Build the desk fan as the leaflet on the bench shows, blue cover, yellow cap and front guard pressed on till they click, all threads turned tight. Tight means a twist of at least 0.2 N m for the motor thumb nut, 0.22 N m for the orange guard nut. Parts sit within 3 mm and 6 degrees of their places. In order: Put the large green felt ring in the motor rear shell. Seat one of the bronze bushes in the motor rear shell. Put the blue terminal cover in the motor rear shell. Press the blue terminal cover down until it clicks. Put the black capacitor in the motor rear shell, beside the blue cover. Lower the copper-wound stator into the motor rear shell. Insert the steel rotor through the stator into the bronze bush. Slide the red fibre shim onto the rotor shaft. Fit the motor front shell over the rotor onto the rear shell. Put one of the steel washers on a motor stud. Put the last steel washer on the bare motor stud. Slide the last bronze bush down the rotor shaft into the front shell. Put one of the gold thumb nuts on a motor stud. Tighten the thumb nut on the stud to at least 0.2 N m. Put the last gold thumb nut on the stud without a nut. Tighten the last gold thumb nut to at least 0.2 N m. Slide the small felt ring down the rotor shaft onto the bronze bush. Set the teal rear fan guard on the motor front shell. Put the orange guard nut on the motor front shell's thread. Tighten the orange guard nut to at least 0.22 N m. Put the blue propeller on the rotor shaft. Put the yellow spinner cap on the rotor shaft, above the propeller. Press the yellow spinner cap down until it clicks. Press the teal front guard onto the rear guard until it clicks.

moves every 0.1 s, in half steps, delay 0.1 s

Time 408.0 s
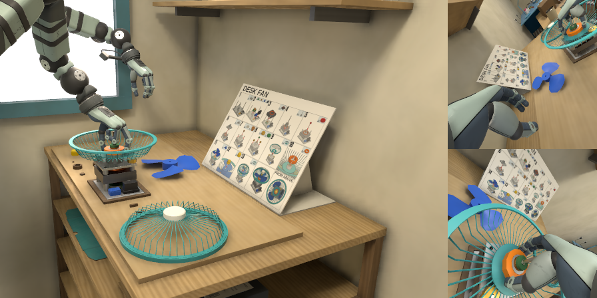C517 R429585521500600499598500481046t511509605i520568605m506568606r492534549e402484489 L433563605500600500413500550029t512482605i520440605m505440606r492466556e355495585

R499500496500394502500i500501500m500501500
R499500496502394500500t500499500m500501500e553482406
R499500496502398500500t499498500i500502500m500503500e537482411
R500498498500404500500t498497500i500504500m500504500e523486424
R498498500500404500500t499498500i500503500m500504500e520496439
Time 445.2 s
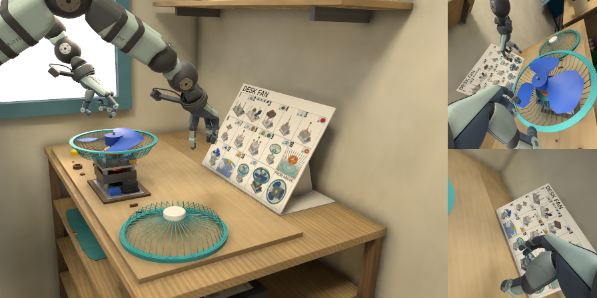C517 R488575509499600500557501582059t512503604i520575605m505575605r492534555e428490450 L416568539497600494401498514032t512491592i513430593m505464562r492466555e345469559

Lt502513511i505486511m499479536
Lt500516508i504488507m501459536
Lt500511503i503493502m501457523
Lt499506500i503497500m500469506
Lm500482500
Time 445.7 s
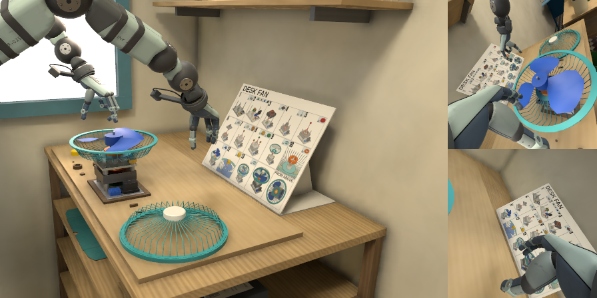C517 R488575509499600500557501582059t512503604i520575605m505575605r492534555e428490450 L416569539497600494401498514076t514509604i517412605m505428605r492466555e345469559

hold
L497498505500498500500t499497501i501502501m500503500
L496498521500488500500t500494501i500505501m500509500
L494502542500478500500t500491501i500508501m500512500
L492516561502470500500t500490500i500509500m500511500
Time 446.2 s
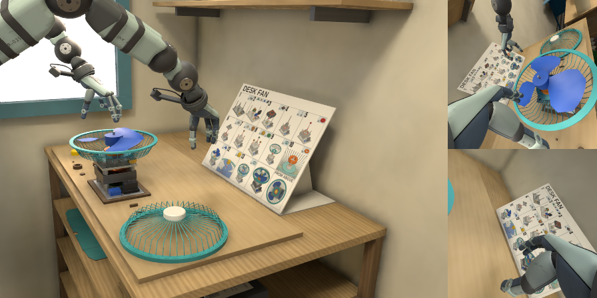C517 R489575509499600500557501582059t512503604i520575605m505575605r492534555e428490450 L416569541497600494401498510080t513507604i520414605m505416605r492466555e344469559

L490530573502464500500t500489500i500510500m500511500
L491536577502460500500t500489500i500510500m500511500
L489538578502460502500t500494500i500511500m500505500
L480538575504460501500t500495500i500504500m500504500
L471538571504460499500t500496500i500504500
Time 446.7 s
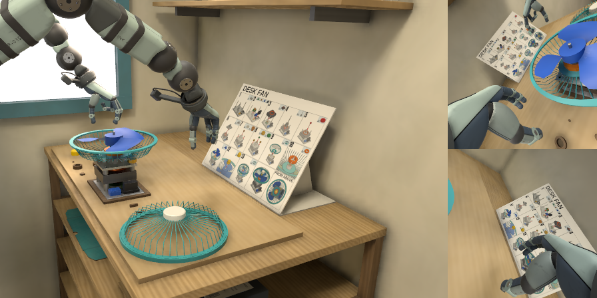C517 R488575509499600500557501582059t512503604i520575605m505575605r492534555e428490450 L414576560499600494403497478048t513492605i520430606m505432606r492466555e347471562

L458538564504462499500t500496500
L448538557502462502500m500502500
L438536547502460502500t499500500m501500500
L431534540504460499500t500499500
L425534535504460499500t500499500m500499500
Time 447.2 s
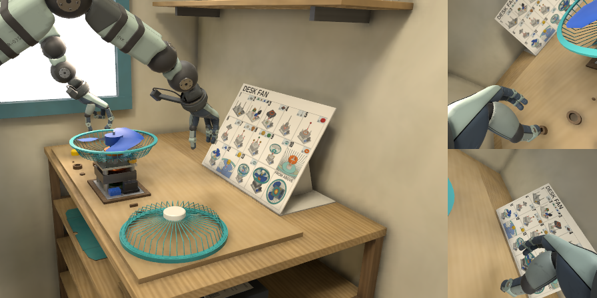C517 R488575509499600500557501582059t512503604i520575605m505575605r492534555e428490450 L403586576500600496417498444041t513488605i520434606m505435605r492466555e351475565

L425534533502460502500
L427534533502462502500
L431538530504462501500
L449544520502470500500
L470544512502478500500
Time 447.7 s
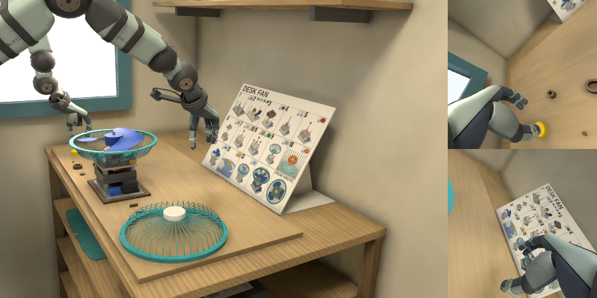C517 R488575509499600500557501582059t512503604i520575605m505575605r492534555e428490450 L384596585500600499442499419040t513487605i520434606m505434606r492466555e358480564

L487528505
hold
hold
hold
L498512500
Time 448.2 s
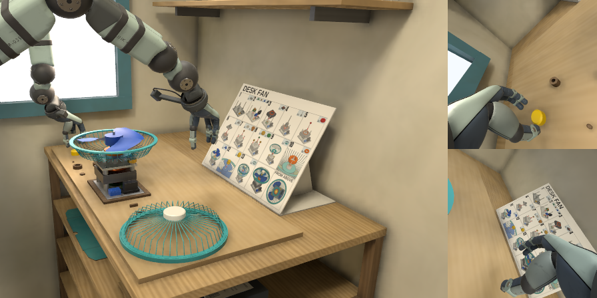C517 R488575509499600500557501582059t512503604i520575605m505575605r492534555e428490450 L380602587500600500450500413040t513487605i520434606m505434606r492466555e365486563

L500524502
L500530502
L498526500
L496520499
L498514498
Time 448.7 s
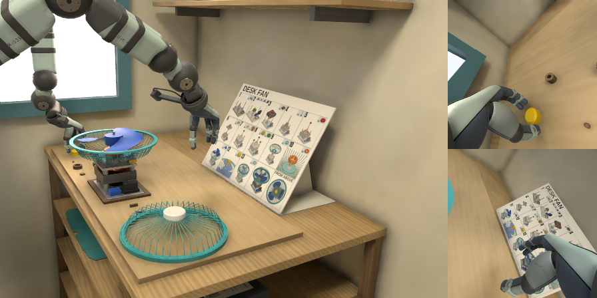C517 R489575509499600500557501582059t512503604i520575605m505575605r492534555e428490450 L380608587500600500450500413040t513487605i520434606m505434606r492466555e369491565

L498508500
hold
hold
Lt500498500i500502500m500502500
Lt500495500i500505500m500505500
Li500506500m500505500
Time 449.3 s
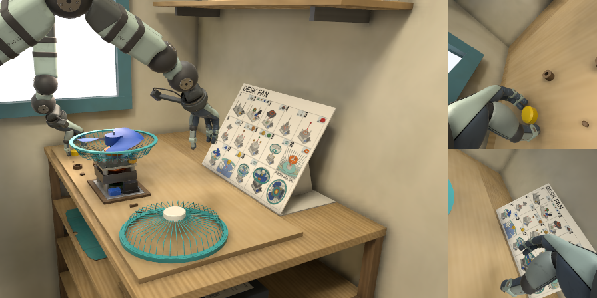C517 R488575509499600500557501582059t512503604i520575605m505575605r492534555e428490450 L380610587500600500450500413040t513487605i520434606m505434606r492466555e370494565

Lt500495500i500506500m500506500
Lt500496500i500506500m500506500
Lt500496500i500506500m500506500
Lt500496500i500506500m500506500
Lt499500500i500502500m500506500
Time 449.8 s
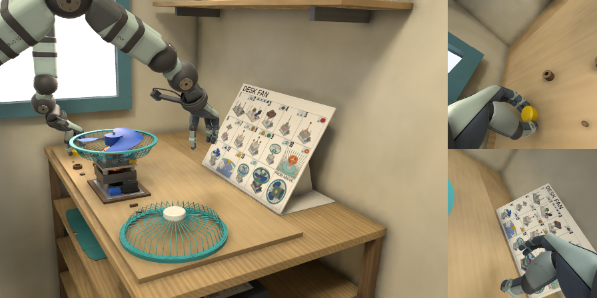C517 R488575509499600500557501582059t512503604i520575605m505575605r492534555e428490450 L380610587500600500450500413024t513480605i520443606m505444606r492466555e370494565

Li500501499m500504499
Lt500493498i500505498m500502498
Lt501486497i499507498m500503498r500500497
hold
L498498498
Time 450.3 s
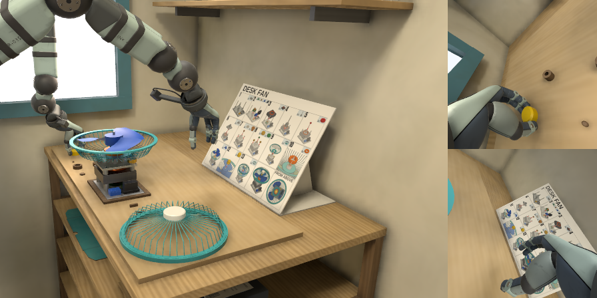C517 R488575509499600500557501582059t512503604i520575605m505575605r492534555e428490450 L380610587500600500450500413021t512480604i520446605m505447605r492466555e370494565

L498488498r500500498
L498476498i499507498m500504498r500500498
L498466500r500500498
L498462500i499508498r500500498
L498474498t502488497r500500498
